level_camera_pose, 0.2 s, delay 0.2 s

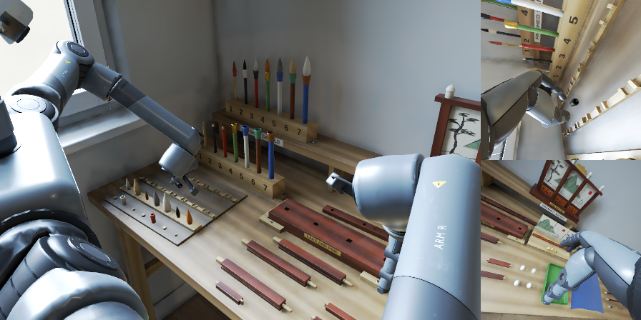R 239 449 438, 0 100 0, 87 0 50, 96, tips 17 -13 122, 29 106 123, 6 107 125, -18 107 121. L -226 650 1055, -53 75 40, -53 9 -85, 12, tips 16 -26 124, 25 -66 125, 6 -44 75, -13 -40 67. Base. Camera 711, -2 49 87, 100 5 0
R560612360500600500587500550096t500500500i500500500m500500500r500500500 L444662514447575540447509415012t500500500i500500500m500500500r500500500 B500500500

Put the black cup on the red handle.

L443663515459573555426509433013
